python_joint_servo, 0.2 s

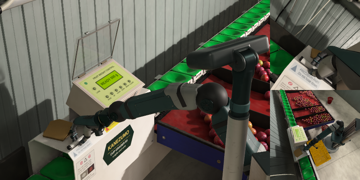R joints -51 28 90 8 8, 479 554 14, 13 29 -95, 68 67 30, 11, tips 15 34 124, 21 61 125, 4 61 125. Torso joints 460. Camera -941 616 973, 87 -17 -47, -21 -98 -2
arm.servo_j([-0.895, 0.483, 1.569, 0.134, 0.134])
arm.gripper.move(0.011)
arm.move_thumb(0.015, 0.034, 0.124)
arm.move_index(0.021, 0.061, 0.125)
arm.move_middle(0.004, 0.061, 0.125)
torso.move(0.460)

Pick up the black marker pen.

arm.servo_j([-0.895, 0.484, 1.569, 0.131, 0.140])
arm.gripper.move(0.000)
arm.move_thumb(0.016, 0.051, 0.118)
arm.move_index(0.021, 0.049, 0.121)
arm.move_middle(0.005, 0.056, 0.123)
